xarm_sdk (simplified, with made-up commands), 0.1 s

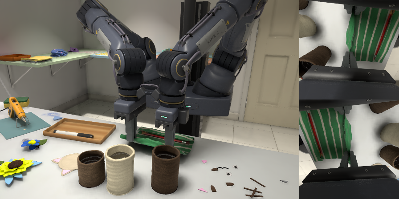R 531 -23 791, 0 0 -100, 100 -2 0, 7. L 533 96 790, 0 0 -100, -100 2 0, 2. Base. Camera 1059 250 1105, -88 -36 -32, -38 92 1
right.set_servo_cartesian([530.9, -23.3, 791.0, 179.8, -0.2, 88.9])
right.set_gripper_position(50)
left.set_servo_cartesian([532.6, 95.8, 789.6, -179.9, -0.2, -91.1])
left.set_gripper_position(13)
base.move(0.0, 0.0, 0.0)

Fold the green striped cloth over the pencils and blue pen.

right.set_servo_cartesian([510.6, -23.2, 818.3, 179.9, 0.0, 89.0])
right.set_gripper_position(55)
left.set_servo_cartesian([512.3, 95.7, 816.9, -180.1, 0.0, -91.2])
left.set_gripper_position(0)
base.move(0.0, 0.1, 0.0)
